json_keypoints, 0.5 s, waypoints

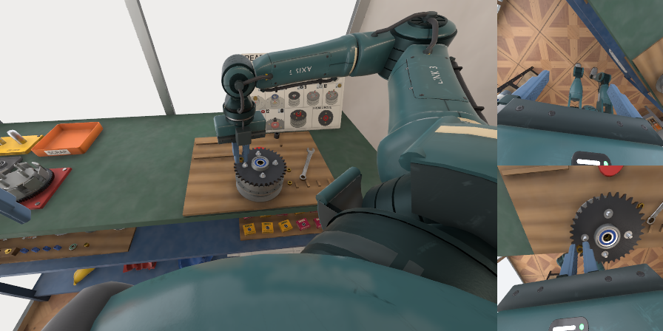R 386 -253 139, 0 1 -100, -40 -92 -1, 12. L 377 177 261, 0 0 -100, 0 -100 0, 110. Base. Head -38 47. Camera 92 -49 484, 54 -42 -73, -61 -79 0
{"right": {"points": [386.3, -253.6, 258.5, 392.8, -238.0, 138.6, 380.0, -267.2, 138.4]}, "left": {"points": [377.2, 176.7, 380.9, 377.3, 111.6, 261.0, 377.1, 241.6, 260.9]}, "base": [0.0, 0.0, 0.000], "head": [-0.662, 0.814]}

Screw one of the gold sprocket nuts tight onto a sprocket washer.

{"right": {"points": [387.6, -265.8, 245.9, 389.8, -256.1, 125.9, 384.8, -275.5, 126.0]}, "left": {"points": [377.4, 176.8, 380.9, 377.5, 111.8, 261.0, 377.3, 241.8, 260.9]}, "base": [-0.2, 0.0, 0.000], "head": [-0.659, 0.813]}
